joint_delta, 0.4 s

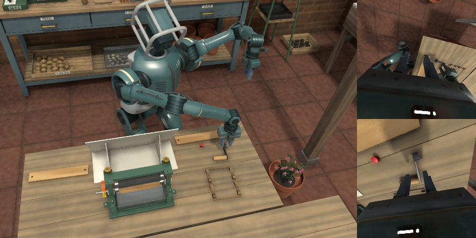R joints 105 -9 -126 62 -57 66 -87, 507 63 70, 0 0 -100, 57 82 0, 32. L joints 129 67 -99 107 -67 111 -76, 377 330 315, 0 0 -100, 87 -49 0, 38. Torso joints 346. Base. Camera 1053 -898 1372, -47 50 -73, 69 72 5

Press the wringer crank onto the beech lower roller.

R458508521493447494518500 L502499501498501502500500 T498
